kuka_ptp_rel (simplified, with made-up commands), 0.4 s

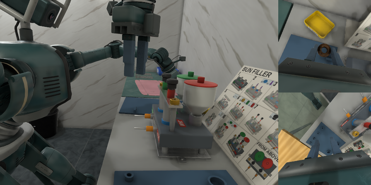R joints 143 46 -111 97 -52 104 82, 392 -230 274, 0 0 -100, 54 84 0, 36. L joints 109 45 -106 90 -106 62 -129, 632 249 115, 61 2 -79, 1 -100 -2, 43. Torso joints 242. Base. Camera 394 -633 330, 2 97 -26, 100 -1 5

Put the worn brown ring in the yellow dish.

R: PTP_REL {A1 -0.25, A2 -0.18, A3 -0.08, A4 -0.32, A5 -0.09, A6 -0.05, A7 -0.20}
L: PTP_REL {A1 -0.19, A2 -0.22, A3 -0.03, A4 -0.44, A5 0.12, A6 -0.14, A7 -0.21}
L: GRIP(34.9)
SET_base({forward 5.2, left 0.0, turn_left 0.00})
